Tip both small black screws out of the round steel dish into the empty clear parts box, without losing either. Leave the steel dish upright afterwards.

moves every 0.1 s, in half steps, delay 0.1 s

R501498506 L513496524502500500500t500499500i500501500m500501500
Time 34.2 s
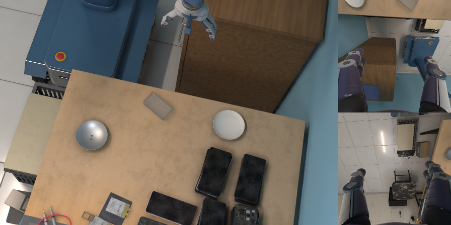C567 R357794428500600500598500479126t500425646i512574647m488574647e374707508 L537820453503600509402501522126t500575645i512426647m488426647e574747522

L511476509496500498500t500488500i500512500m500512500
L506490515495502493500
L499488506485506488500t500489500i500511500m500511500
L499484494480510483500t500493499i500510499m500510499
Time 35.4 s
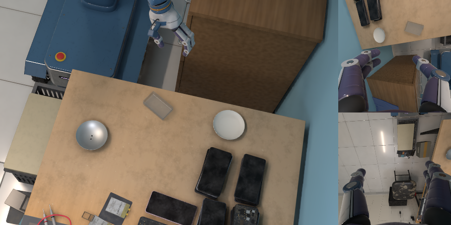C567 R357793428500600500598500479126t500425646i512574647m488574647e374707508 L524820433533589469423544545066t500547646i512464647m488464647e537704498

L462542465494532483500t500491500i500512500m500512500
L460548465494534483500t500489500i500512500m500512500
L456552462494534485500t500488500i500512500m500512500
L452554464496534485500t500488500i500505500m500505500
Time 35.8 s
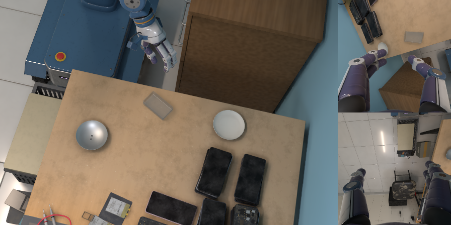C567 R357793427500600500598500479126t500425646i512574647m488574647e374707508 L515829424535584458441555560040t500535646i512478647m488478647e513707485

L448558463496536487500t500487500i500506500m500506500
L442560463495536489500t500487500
L436562464495536491500t500496499i500504499m500504499
L430562465493536491500t500486495i500513496m500513496
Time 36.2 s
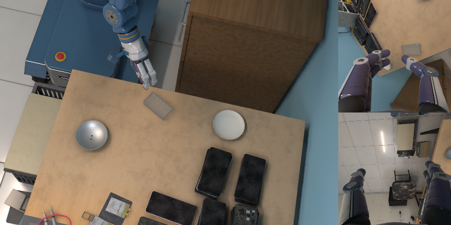C567 R357793427500600500598500479126t500425646i512574647m488574647e374707508 L503842415530580448463560571021t500521646i512483647m488483647e495718476

L423564468493538493500t500495498i500504499m500504499
L421562470492536497500t500486495i500509497m500509497
L418558476492536501500t500502503i500494502m500494502
L416556479490534501500t500503503
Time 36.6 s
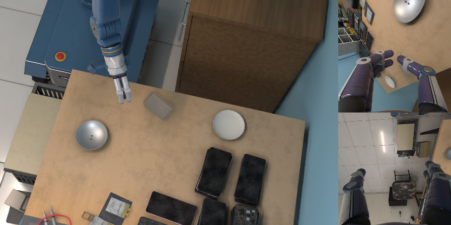C567 R357793427500600500598500479126t500425646i512574647m488574647e374707508 L485855408518576438484564575003t500511642i512491644m488491644e481732472

L419550484490530503500
L427542489491526505500t500503501
L440532495493522505500
L450524496493518505500
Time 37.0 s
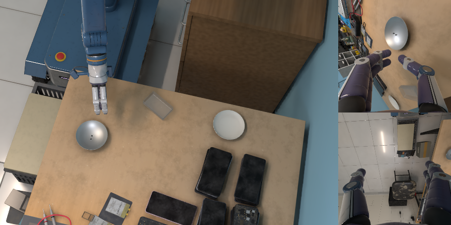C567 R357793428500600500598500479126t500425646i512574647m488574647e374707508 L469865405504573432497568573015t500517646i512484647m488484647e473743472

L470514498496512503500
L490504503
hold
L502496502
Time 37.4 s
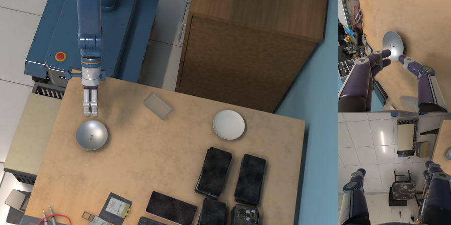C567 R357793428500600500598500479126t500425646i512574647m488574647e374707508 L465867405500572431500569572016t500517646i512484647m488484647e472746472

hold
L502506502
L500518502
L500532500
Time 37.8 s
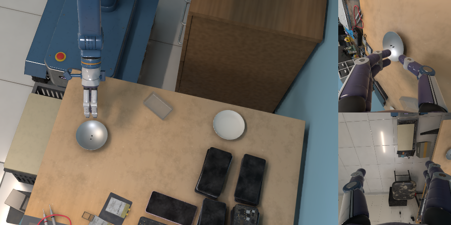C567 R357793428500600500598500479126t500425646i512574647m488574647e374707508 L465869404500572431500569572016t500517646i512484647m488484647e472748471

L498542498
L500540496
L501528492
L501518492
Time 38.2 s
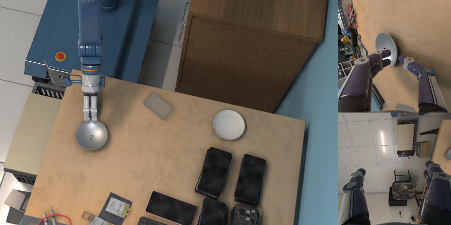C567 R357793428500600500598500479126t500425646i512574647m488574647e374707508 L464877402500572431500569572016t500517646i512484647m488484647e472757471

L503508494
L504502499
hold
Lt500502501
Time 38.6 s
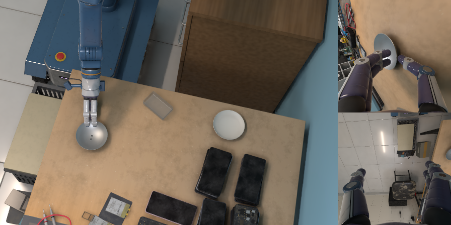C567 R357793428500600500598500479126t500425646i512574647m488574647e374707508 L464879401500572431500569572014t500515645i512484647m488484647e473758471

hold
Lt500502501i500501500m500501500
L501500504t500497501i500505500m500505500
L501502504
L503506504t500496501i500505500m500505500
L504506502t500496500i500505500m500505500
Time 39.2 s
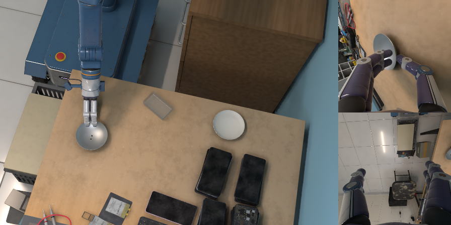C567 R357793428500600500598500479126t500425646i512574647m488574647e374707508 L464879401499572431500569572005t500510645i512489647m488489647e473759471

Lt500496501i500505500m500505500
Lt500502501i500501500m500505500
L503496504498500500500t500495497i500507497m500506497
L503492504496500500500t500482490i500517492m500515492
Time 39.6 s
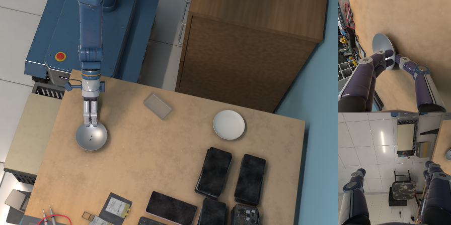C567 R357793428500600500598500479126t500425646i512574647m488574647e374707508 L464879401499572430500570572001t500509645i512490647m488492647e473760471

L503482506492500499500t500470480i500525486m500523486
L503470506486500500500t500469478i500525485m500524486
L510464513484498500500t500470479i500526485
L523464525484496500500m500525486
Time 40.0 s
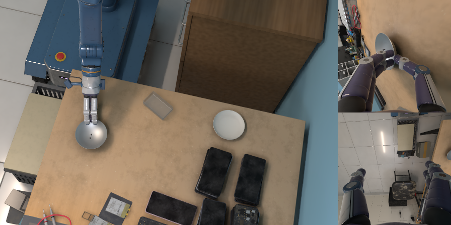C567 R357793428500600500598500479126t500425646i512574647m488574647e374707508 L465875402499566425500575566000t500506643i512492646m488492646e472757471

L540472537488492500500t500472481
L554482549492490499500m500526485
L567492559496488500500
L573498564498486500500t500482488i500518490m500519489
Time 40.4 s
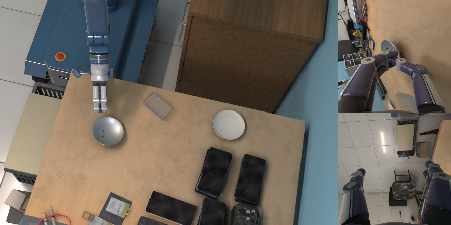C567 R357793428500600500598500479126t500425646i512574647m488574647e374707508 L475871411504561421496579561000t500497639i512499643m488499643e475753470

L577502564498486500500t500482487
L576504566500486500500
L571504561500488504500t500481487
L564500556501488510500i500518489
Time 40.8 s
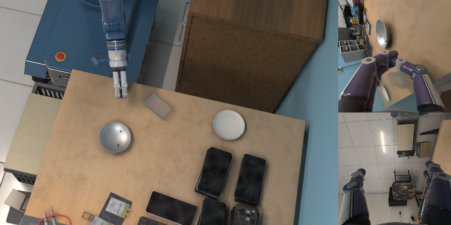C567 R357793428500600500598500479126t500425646i512574647m488574647e374707508 L490871424511561422489579560000t500497639i512499643m488499643e485754468

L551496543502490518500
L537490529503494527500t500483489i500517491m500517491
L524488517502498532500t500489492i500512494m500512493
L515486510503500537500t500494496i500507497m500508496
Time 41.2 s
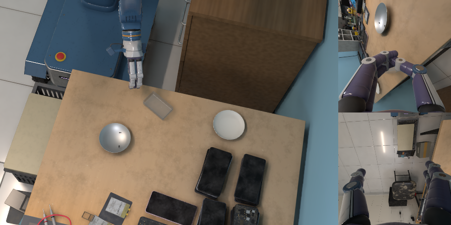C567 R357793428500600500598500479126t500425646i512574647m488574647e374707508 L498870430503564423472574561000t500497640i512499644m488499644e500752467

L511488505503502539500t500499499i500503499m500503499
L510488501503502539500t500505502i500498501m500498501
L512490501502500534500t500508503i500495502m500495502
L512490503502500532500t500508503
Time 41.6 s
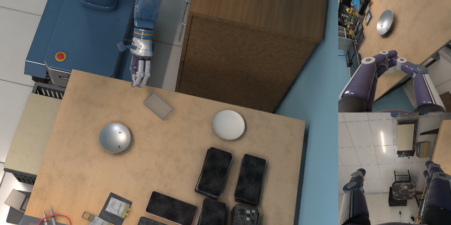C567 R357793428500600500598500479126t500425646i512574647m488574647e374707508 L500868430486564425453563562000t500500640i512497645m488497645e517750469

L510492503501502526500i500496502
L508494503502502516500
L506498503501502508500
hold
